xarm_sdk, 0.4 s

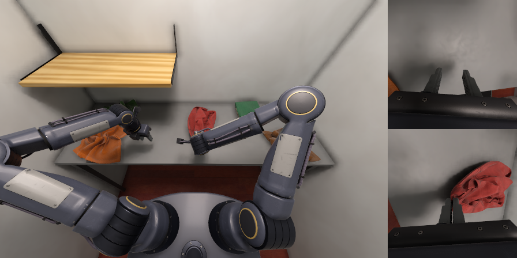R 426 -25 864, 55 0 -83, 83 0 55, 2. L 435 256 888, 16 -12 -98, -18 -98 9, 41. Base. Head 0 52. Camera 48 1 1469, 61 0 -79, 0 -100 0
right.set_servo_cartesian([426.4, -24.6, 864.2, 146.5, 0.1, 89.7])
right.set_gripper_position(19)
left.set_servo_cartesian([434.6, 256.4, 888.4, 174.7, -10.0, -9.2])
left.set_gripper_position(319)
base.move(0.0, 0.0, 0.0)
head.move(0.0, 52.0)

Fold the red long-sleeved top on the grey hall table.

right.set_servo_cartesian([392.9, -23.5, 841.0, 151.8, 0.1, 89.8])
right.set_gripper_position(0)
left.set_servo_cartesian([434.8, 256.3, 888.2, 174.7, -10.0, -9.2])
base.move(0.0, -0.1, 0.0)
head.move(0.1, 51.9)
